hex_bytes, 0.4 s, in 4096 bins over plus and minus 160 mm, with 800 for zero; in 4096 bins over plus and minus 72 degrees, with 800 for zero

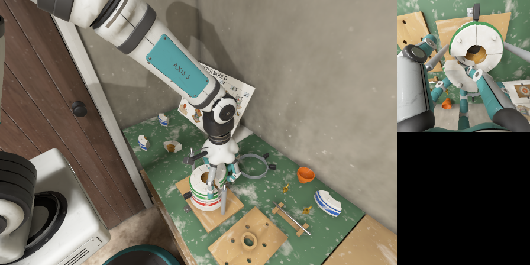R 42 495 371, 5 100 0, 43 -2 90, 119, tips 0 -86 145, 12 -3 150, 50 68 148, -18 25 146, -30 -10 146. Base. Camera 645, -4 66 75, 100 6 0

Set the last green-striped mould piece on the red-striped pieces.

8008008008008008003FC8007EF7F88008008008008008008008008008117FF7F7800800800
